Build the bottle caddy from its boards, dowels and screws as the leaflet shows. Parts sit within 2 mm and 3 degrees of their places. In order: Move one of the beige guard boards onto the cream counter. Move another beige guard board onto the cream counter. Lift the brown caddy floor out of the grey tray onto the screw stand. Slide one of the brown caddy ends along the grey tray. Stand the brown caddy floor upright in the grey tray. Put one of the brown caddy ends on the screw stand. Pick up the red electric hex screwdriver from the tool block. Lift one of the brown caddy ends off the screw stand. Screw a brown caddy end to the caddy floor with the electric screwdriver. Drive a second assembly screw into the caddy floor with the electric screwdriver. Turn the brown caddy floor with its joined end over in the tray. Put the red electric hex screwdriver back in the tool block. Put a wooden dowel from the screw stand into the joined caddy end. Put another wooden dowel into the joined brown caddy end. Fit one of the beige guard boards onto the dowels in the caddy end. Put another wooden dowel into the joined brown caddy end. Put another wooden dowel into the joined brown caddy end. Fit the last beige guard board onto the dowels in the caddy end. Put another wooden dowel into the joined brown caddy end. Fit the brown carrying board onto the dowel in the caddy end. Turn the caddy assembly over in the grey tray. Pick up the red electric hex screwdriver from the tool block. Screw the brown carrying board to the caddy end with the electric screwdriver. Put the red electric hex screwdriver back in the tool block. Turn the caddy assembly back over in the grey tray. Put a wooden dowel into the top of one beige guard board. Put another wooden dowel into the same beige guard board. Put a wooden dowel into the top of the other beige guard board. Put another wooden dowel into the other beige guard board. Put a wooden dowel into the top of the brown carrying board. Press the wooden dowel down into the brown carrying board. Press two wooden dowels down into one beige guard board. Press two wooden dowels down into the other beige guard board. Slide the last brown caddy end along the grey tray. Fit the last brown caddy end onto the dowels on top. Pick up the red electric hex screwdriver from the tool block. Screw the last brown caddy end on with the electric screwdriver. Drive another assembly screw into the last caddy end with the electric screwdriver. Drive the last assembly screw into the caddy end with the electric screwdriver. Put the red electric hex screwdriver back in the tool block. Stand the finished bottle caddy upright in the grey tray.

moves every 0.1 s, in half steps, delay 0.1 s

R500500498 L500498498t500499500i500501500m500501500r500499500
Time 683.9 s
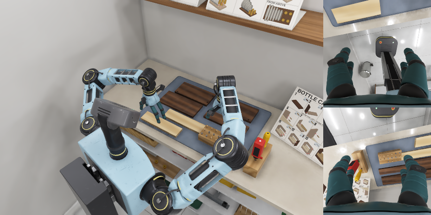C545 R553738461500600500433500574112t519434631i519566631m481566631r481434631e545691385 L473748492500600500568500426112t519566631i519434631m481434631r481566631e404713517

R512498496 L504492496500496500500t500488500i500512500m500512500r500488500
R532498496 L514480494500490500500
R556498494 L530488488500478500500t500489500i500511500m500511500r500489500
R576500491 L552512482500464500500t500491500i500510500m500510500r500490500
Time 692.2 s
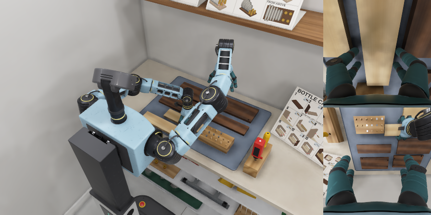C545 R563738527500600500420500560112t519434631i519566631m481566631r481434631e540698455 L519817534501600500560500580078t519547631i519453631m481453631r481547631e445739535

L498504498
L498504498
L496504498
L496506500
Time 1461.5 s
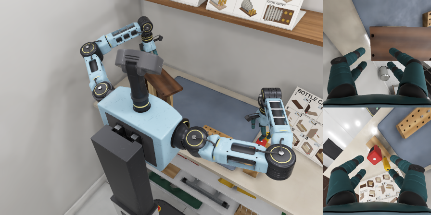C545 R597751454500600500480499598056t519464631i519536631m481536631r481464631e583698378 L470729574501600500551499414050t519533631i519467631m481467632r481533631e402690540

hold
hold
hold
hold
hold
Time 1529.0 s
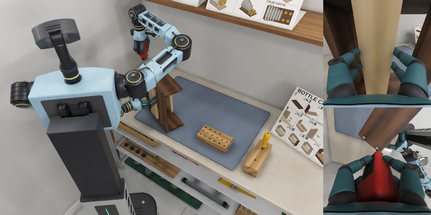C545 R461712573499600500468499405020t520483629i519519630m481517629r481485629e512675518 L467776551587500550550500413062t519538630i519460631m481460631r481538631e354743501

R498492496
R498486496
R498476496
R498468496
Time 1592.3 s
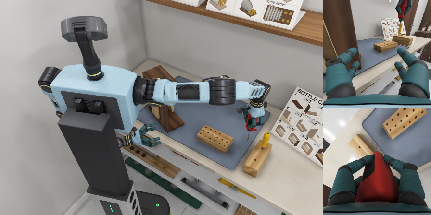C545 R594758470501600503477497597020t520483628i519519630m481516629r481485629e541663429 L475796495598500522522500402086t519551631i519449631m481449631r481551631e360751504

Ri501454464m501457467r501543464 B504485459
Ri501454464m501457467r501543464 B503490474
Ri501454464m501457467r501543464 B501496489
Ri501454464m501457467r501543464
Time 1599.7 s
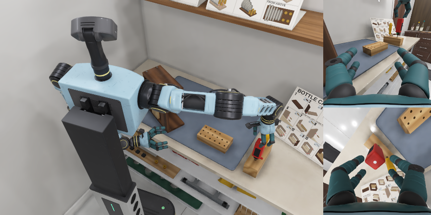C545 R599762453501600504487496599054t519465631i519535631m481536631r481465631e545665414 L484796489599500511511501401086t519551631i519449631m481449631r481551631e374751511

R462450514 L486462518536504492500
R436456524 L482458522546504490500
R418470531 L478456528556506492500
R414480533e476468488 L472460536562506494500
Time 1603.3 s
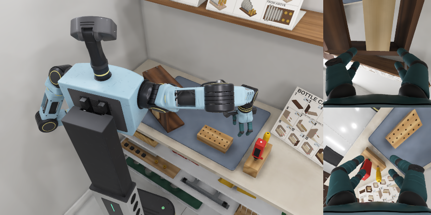C545 R576752462501600504487496599054t519465631i519535631m481536631r481465631e537652411 L458751545587502549451500587086t519551631i519449631m481449631r481551631e343742481

hold
L496500500
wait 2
L498500500
hold
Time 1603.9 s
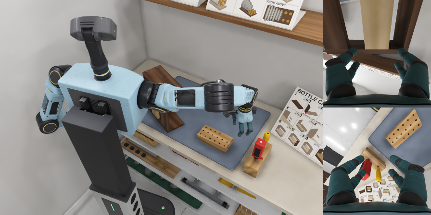C545 R576752462501600504487496599054t519465631i519535631m481536631r481465631e537653411 L458750546586501550450500586086t519551631i519449631m481449631r481551631e345742479

L500500500500500498500
R498500500
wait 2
R498498500
hold
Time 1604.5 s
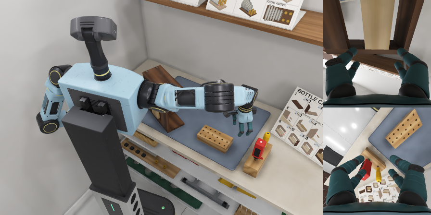C545 R576752462501600504487496599054t519465631i519535631m481536631r481465631e537653411 L458750546586500550450500586086t519551631i519449631m481449631r481551631e345742479

hold
R496502500 L496502500
R496510500e500514500 L498512500e500514500
R496526500e500530500 L498526500e500528500
R498542500e500544500 L498542500e500544500
R498554500e504552502 L498556500e498550502
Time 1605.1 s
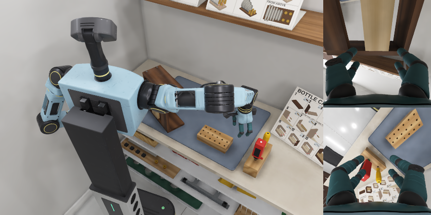C545 R576754462501600504487496599054t519465631i519535631m481536631r481465631e537655411 L458752546586500550450500586086t519551631i519449631m481449631r481551631e345744479

R498560500e504556504 L496562500e498552504
R498558500e502556502 L496560500e498552502
R498554500e500554500 L496554500e500554500
R496554500e500554500 L498554500e500554500
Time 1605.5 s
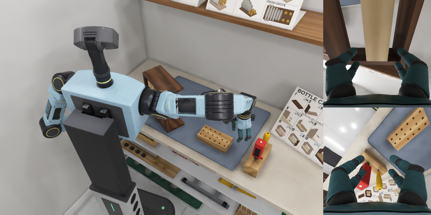C545 R576764462501600504487496599054t519465631i519535631m481536631r481465631e538664411 L458762546586500550450500586086t519551631i519449631m481449631r481551631e345753480

R496552500e500554500 L498554500e500554500
R496550500e500554500 L498552500e500554500
R498550500e500554500 L498552500e500554500
R498550500e500554500 L498552500e500554500
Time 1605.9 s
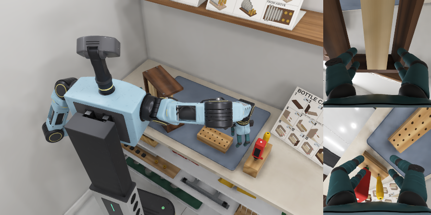C545 R576773462501600504487496599054t519465631i519535631m481536631r481465631e538673411 L458771546586500550450500586086t519551631i519449631m481449631r481551631e345762480

R498552500e500554500 L498552500e500554500
R498552500e500554500 L496552500e500554500
R498546500e498552498 L496546500e500554498
R498534500e494544496 L496536500e500548496
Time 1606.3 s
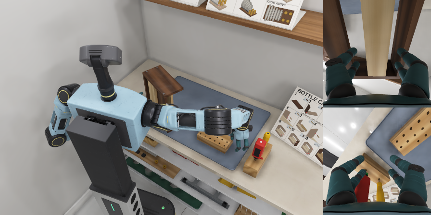C545 R576782462501600504487496599054t519465631i519535631m481536631r481465631e538682411 L458780546586500550450500586086t519551631i519449631m481449631r481551631e345771480

R496518500 L498520500e502532496
hold
hold
hold
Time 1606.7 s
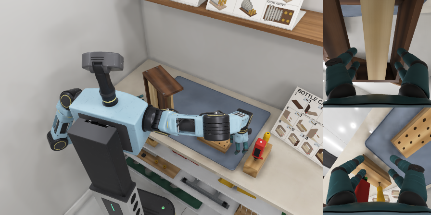C545 R576787462501600504487496599054t519465631i519535631m481536631r481465631e537688411 L458785546586500550450500586086t519551631i519449631m481449631r481551631e345778479

L502500504502500500500
L506500506
hold
hold
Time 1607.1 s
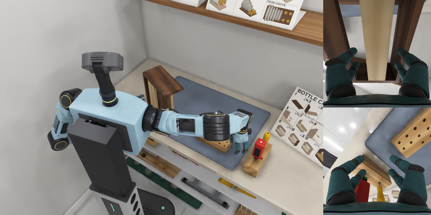C545 R576787462501600504487496599054t519465631i519535631m481536631r481465631e537688411 L459785546586500550450500586086t519551631i519449631m481449631r481551631e346778480

hold
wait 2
L512500508
L526500516
L536500522
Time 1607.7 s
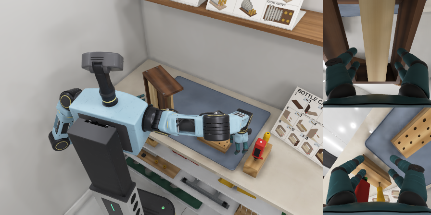C545 R576787462501600504487496599054t519465631i519535631m481536631r481465631e537688411 L460785547586499550450500586086t519551631i519449631m481449631r481551631e347779480

L538500524498502502500
L532500520
L524498516
L514498510500500500500
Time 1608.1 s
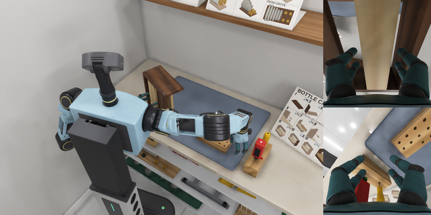C545 R576787462501600504487496599054t519465631i519535631m481536631r481465631e537688411 L467785551587500550450500587086t519551631i519449631m481449631r481551631e354783483

hold
L500500500
Lt500494500i500506500m500505500r500494500
Lt500488500i500512500m500511500r500488500
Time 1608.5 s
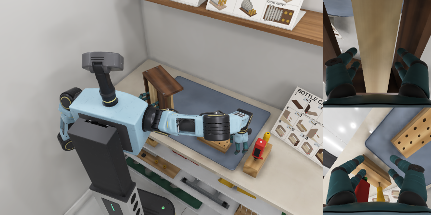C545 R576787462501600504487496599054t519465631i519535631m481536631r481465631e537688411 L468785552587500550450500587086t519551631i519449631m481449631r481551631e356784483

Lt500488500i500512500m500511500r500488500
Lt500488500i500512500m500511500r500488500
Lt500499500i500501500m500506500r500495500
Lt500485498i500523497m500522497r500478497
Lt500470493i500546486m500544487r500456487
Lt500459486i500559472m500558473r500443473
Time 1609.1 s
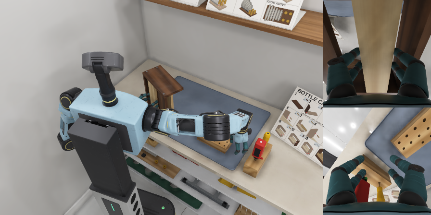C545 R576787462501600504487496599054t519465631i519535631m481536631r481465631e537688411 L468785552587500550450500587063t519539631i519459631m481459631r481539631e356784483

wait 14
L496500500
hold
hold
R498498500 L500500510500508500500
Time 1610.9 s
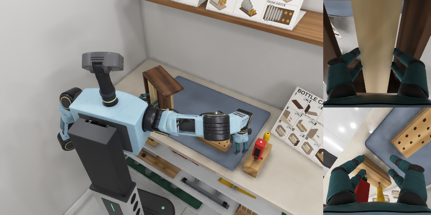C545 R576787462501600504487496599054t519465631i519535631m481536631r481465631e537688411 L468785552587500550450500587062t519538630i519459631m481459631r481538631e356784483

L504500520500516500500
L508500532500524500500
L512498540500530500500
L514498542500534500500
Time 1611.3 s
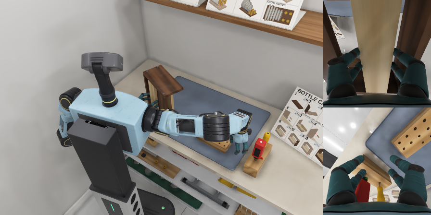C545 R576787462501600504487496599054t519465631i519535631m481536631r481465631e537688411 L469785554590500544456500590062t519538630i519459631m481459631r481538631e353783493

L514498540500538500500
L510498538500538500500
L506500538500538502500
L502500536500536502500
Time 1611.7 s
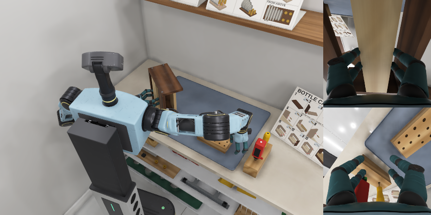C545 R576787463501600504487496599054t519465631i519535631m481536631r481465631e537688411 L473785560596499527473500596062t519538630i519459631m481459631r481538631e348774521

L504498534500536502500
L506500532500538502500
L510500530500538502500
L512500526500540502500
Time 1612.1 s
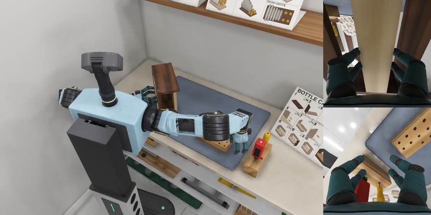C545 R576787462501600504487496599054t519465631i519535631m481536631r481465631e537688411 L473785565600499510490500600062t519537630i519459631m481459631r481538631e350757543

L512500522500540502500
L514500520500540502500
L514500518500540502500e570454543
L514500516500542502500
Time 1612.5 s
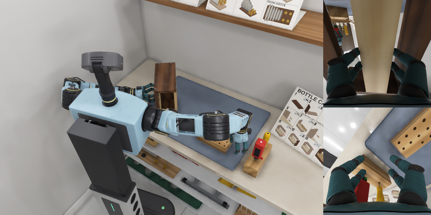C545 R576787462501600504487496599054t519465631i519535631m481536631r481465631e537688411 L475785569600499491509500600062t518537630i519459631m481459631r481537631e357748552

L514500514500542502500
L514500510500540500500t500463488r500446474
L512500508500534500500
L508500502500526500500
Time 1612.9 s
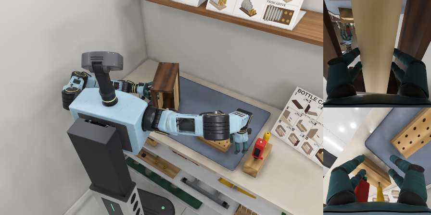C545 R576787462501600504487496599054t519465631i519535631m481536631r481465631e537688411 L477785572596500473527500596062t518537630i519459631m481459631r481538631e368743557

hold
hold
hold
hold
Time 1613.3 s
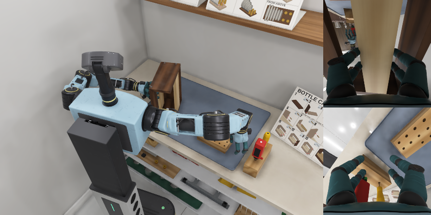C545 R576787462501600504487496599054t519465631i519535631m481536631r481465631e537688411 L478785573594500466534500594062t518537630i519459631m481459631r481538631e372743558

R490498514504488506500t500488500i500512500m500512500r500488500
R482498528508476510500t500484500i500516500m500516500r500484500
R474498544512462516500m500514500
R468500554514454520500
R462498566518446524500
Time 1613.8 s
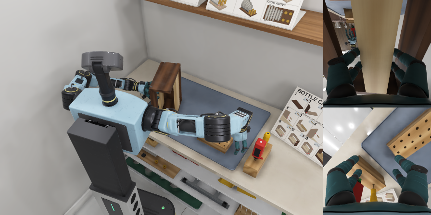C545 R574787466495600507476492597080t519451631i519548631m481548631r481452631e538690411 L478785573594500466534500594062t518537630i519459631m481459631r481538631e372743558

R457498574520440528500
R455498580524436528500
R453498582526434528500
R453498584530436528500
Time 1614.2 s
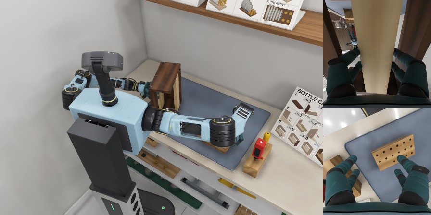C545 R566786479477596513447476581085t519449631i519551631m481551631r481449631e544699413 L478785573594500466534500594062t518537630i519459631m481459631r481538631e372743558

R451498584536438526500
R451500584540440524500
R451498584544442524500
R453498584546442524500
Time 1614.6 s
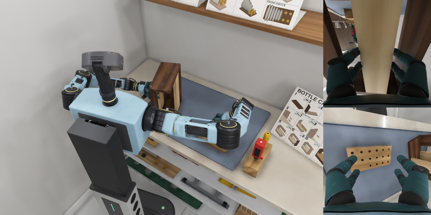C545 R558786493456588518427453550086t519449631i519551631m481551631r481449631e551710419 L478785573594500466534500594062t518537630i519459631m481459631r481538631e372743558

R453498584548444524500
R451500582550446522500
R451500582554450522500
R451500582558454520500
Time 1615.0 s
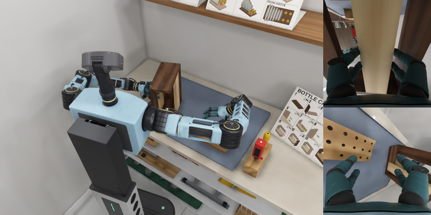C545 R549786508437574522425434508086t519449631i519551631m481551631r481449631e555722429 L478785573594500466534500594062t518537630i519459631m481459631r481537631e372743558

R451500584560458520500
R451500584562462520500
R451500584564464520500
R451500584566466520500
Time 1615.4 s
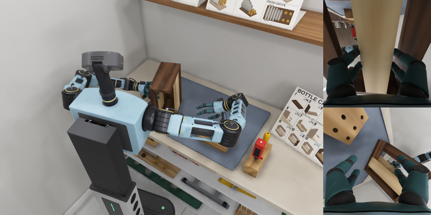C545 R541786523422557526438430466086t519449631i519551631m481551631r481449631e556734440 L478785573594500466534500594062t518537630i519459631m481459631r481538631e372743558

R449500584568468518500
R449500584570474517500
R449500584572478517500
R451502582572484517500
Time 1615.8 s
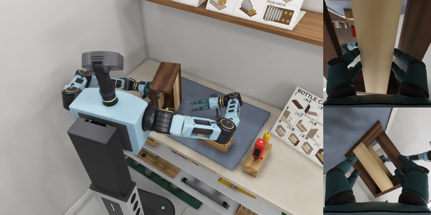C545 R532785537411536527456445429086t519449631i519551631m481551631r481449631e553745454 L478785573594500466534500594062t518537630i519459631m481459631r481537631e372743558

R451502578570486515500
R455502572564490514500
R458502566558490514500
R466500556548492512500
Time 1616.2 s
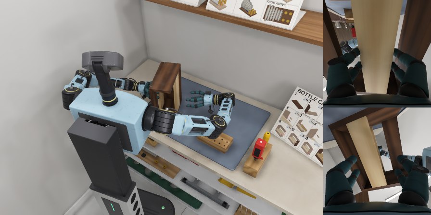C545 R524785551405514529469475408086t519449631i519551631m481551631r481449631e545755469 L478785573594500466534500594062t518537630i519459631m481459631r481538631e372743558

R468500546540494510500
R470500532526496506500
R472498520514498502500
R480498508506500500500
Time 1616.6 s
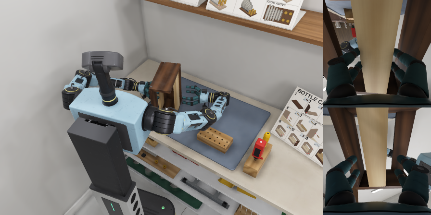C545 R518785560403501526474498404086t519449631i519551631m481551631r481449631e536756483 L478785573594500466534500594062t518537630i519459631m481459631r481537631e372743558

hold
hold
hold
hold
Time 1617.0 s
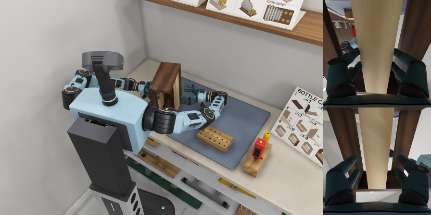C545 R516785561403500526474500403086t519449631i519551631m481551631r481449631e535757484 L478785573594500466534500594062t518537630i519459631m481459631r481538631e372743558

hold
Lt500463489
R500500496
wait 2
R498498496
hold
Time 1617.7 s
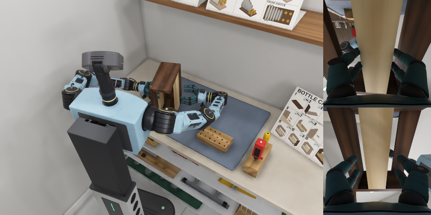C545 R516785561403500526474500403086t519449631i519551631m481551631r481449631e535757484 L478785573594500466534500594062t518537630i519459631m481459631r481538631e372743558

hold
R484498502 L500498494502508500500
R468496506 L498498492502504500500
R458496510 L498498492502502500500
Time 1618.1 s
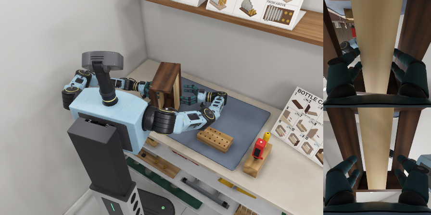C545 R515785562403500526474500403086t519449631i519551631m481551631r481449631e535757483 L478785573594500467533500594062t518537630i519459631m481459631r481538631e372743558

R456496508500502500500 L496498492500500500500
R460498506 L496498492500500500500
R466498504 L496498490502498500500
hold
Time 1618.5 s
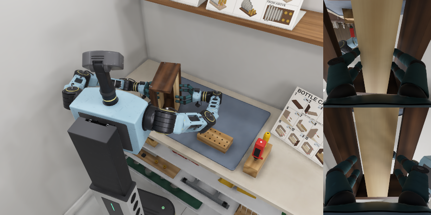C545 R508785564404500527473500404086t519449631i519551631m481551631r481449631e535759481 L478785573595500469531500595062t518538630i519459631m481459631r481538631e370743557

hold
L496498492
Rt500507500i500494500m500495500r500506500
Rt500513500i500488500m500489500r500512500
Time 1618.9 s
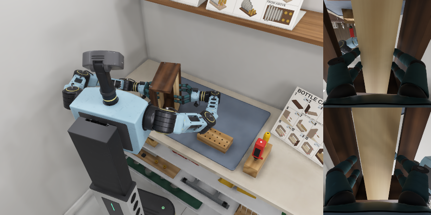C545 R506785564404500527473500404085t519449631i519551631m481551631r481449631e535760480 L478785573595500470530500595062t518538630i519459631m481459631r481538631e369742557

Rt500513500i500488500m500489500r500512500
Rt500512500i500488500m500489500r500512500
Rt500501500i500499500m500500499r500501500
Rt500516498i500476497m500477497r500522497
Rt500531493i500454486m500454487r500544487
Rt500541485i500441472m500442474r500557473
